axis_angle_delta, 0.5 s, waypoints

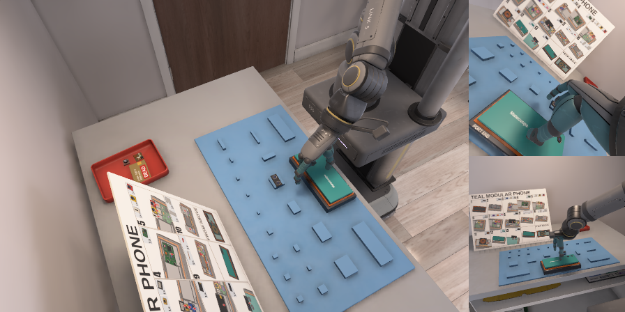R 379 224 875, -1 13 -99, 100 0 -1, 44, tips 13 0 103, 13 79 104, 5 36 56. Base. Camera 684 509 1490, -23 -54 -81, -89 45 -4

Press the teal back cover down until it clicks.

position: 1.2 0.1 -1.8; rotation: -0.69 -0.72 -0.04 0.7; gripper: 4.7; thumb: 0.0 -0.1 0.0; index: 0.0 0.1 0.0; middle: 0.0 0.1 0.6
base: 0.0 0.0 0.0
